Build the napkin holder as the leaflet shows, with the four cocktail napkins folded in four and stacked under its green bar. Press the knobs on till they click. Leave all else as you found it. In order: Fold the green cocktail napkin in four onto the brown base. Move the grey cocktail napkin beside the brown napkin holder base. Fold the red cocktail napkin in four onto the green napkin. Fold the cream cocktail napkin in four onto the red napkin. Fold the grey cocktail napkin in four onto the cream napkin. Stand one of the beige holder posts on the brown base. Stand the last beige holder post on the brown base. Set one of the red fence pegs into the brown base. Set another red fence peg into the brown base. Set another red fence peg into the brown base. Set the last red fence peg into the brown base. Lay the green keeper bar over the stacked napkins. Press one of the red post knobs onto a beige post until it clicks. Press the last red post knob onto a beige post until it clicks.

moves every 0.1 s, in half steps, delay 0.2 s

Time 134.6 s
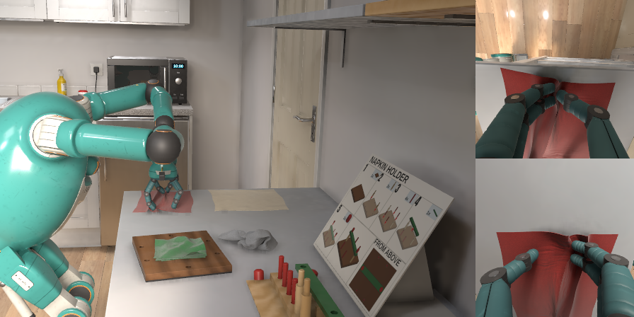C513 R441638674500600500401500486054t500464645i512536646m488535646e451575599 L435638721500600500599500514000t500510645i512493646m488495647e417557789

Rm500494501
Ri500501501m500492501
Ri500499501
Rm500496500
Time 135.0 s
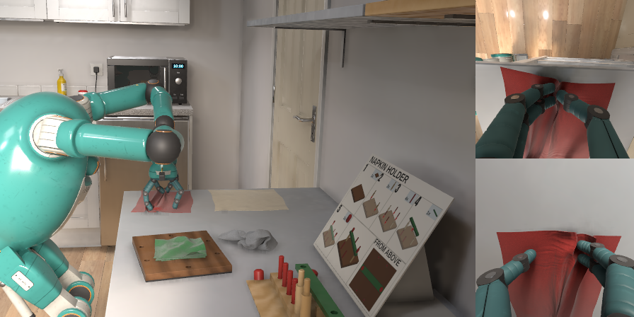C513 R441638674500600500401500486063t500462645i512542646m488542646e451575599 L435638721500600500599500514000t500510645i512493646m488495647e417557789

Ri500498500
Ri500497500m500499500
Ri500496500
Ri500496500
Ri500496500
hold
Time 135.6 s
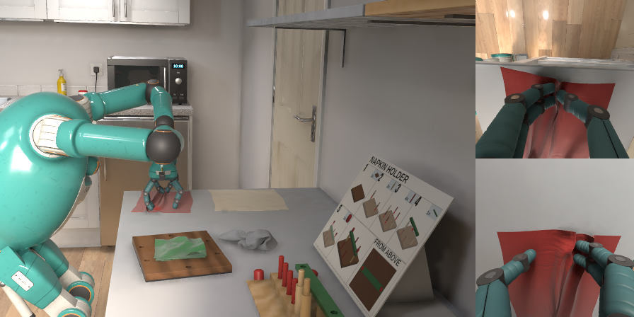C513 R440638674500600500401500486059t500462645i512539646m488537646e451575599 L435638721500600500599500514000t500510645i512493646m488495647e417557789

Ri500497500
hold
Ri500497501
Ri500498501
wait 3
R502500499i500499500 L499502498
R500496500 L499498498
R500494500 L500494500
R500492500i500501500 L500492500
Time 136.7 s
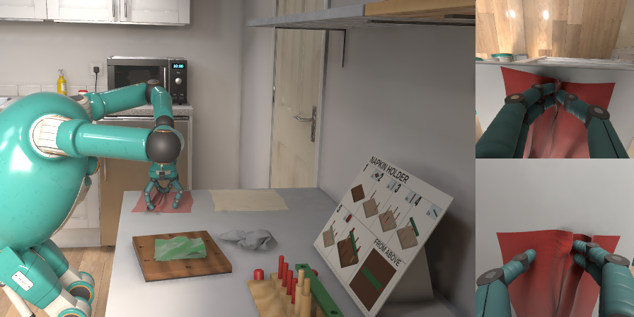C513 R440638674500600500401500486057t500462645i512536647m488537646e451574599 L435637721500600500599500514000t500511645i512493646m488495647e417557789

R500492500 L500488500e498488499
R500492500e501488502 L500482500e498482501
R500492500 L500480500
R500492500 L500480500
